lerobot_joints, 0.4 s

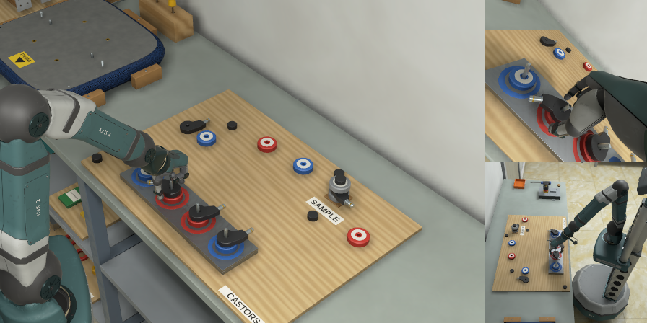R joints -39 4 137 2 7, 384 284 61, -4 6 -100, 84 54 0, 36, tips 15 11 125, 15 82 126, 7 44 72. Torso joints 478. Base. Camera 174 -992 1264, 22 72 -66, 96 -29 0
{"j1.pos": -38.7, "j2.pos": 3.8, "j3.pos": 136.8, "j4.pos": 2.3, "j5.pos": 7.1, "grip.pos": 38, "thumb_x.pos": 15.2, "thumb_y.pos": 11.5, "thumb_z.pos": 124.5, "index_x.pos": 15.2, "index_y.pos": 81.9, "index_z.pos": 125.5, "middle_x.pos": 6.5, "middle_y.pos": 43.7, "middle_z.pos": 72.1, "t1.pos": 478.1, "forward.pos": 0.0, "left.pos": 0.0, "turn_left.pos": 0.0}

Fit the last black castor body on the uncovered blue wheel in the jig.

{"j1.pos": -43.4, "j2.pos": 7.7, "j3.pos": 131.3, "j4.pos": 4.0, "j5.pos": 3.9, "grip.pos": 41, "thumb_x.pos": 15.2, "thumb_y.pos": 8.9, "thumb_z.pos": 124.5, "index_x.pos": 15.3, "index_y.pos": 84.3, "index_z.pos": 125.5, "middle_x.pos": 6.5, "middle_y.pos": 43.7, "middle_z.pos": 74.1, "t1.pos": 478.1, "forward.pos": 0.2, "left.pos": 0.0, "turn_left.pos": 0.0}
